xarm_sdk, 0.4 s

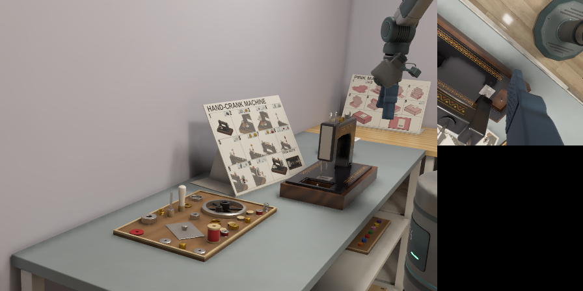R 164 -452 273, 0 0 -100, 0 100 0, 90. Base. Camera 498 1157 521, 10 -97 -23, -99 -11 5
arm.set_servo_cartesian([163.7, -452.4, 273.3, 179.8, -0.1, 180.0])
arm.set_gripper_position(850)
base.move(0.0, 0.0, 0.0)

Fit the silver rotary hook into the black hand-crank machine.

arm.set_servo_cartesian([163.7, -452.5, 235.8, 180.0, 0.0, 180.0])
